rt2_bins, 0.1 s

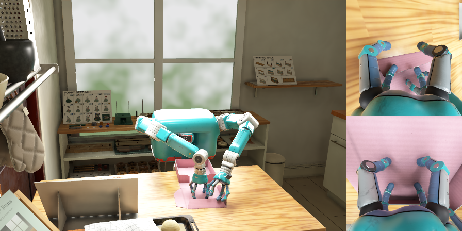R 536 -14 15, 1 1 -100, 73 68 1, 73, tips 0 -43 123, 42 0 123, 0 44 123, -45 0 123. L 652 37 62, 41 -48 -78, 49 -60 63, 62, tips 0 43 123, 43 0 123, 0 -32 122, -43 0 123. Base. Camera 2077 -434 891, -95 17 -27, 17 99 2

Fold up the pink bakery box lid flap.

0 128 128 128 128 128 128 107 128 128 128 128 128 128 128 128 127 129 128 127 128 128 128 128 129 128 108 128 128 128 128 128 128 128 126 128 128 128 128 128 128 128
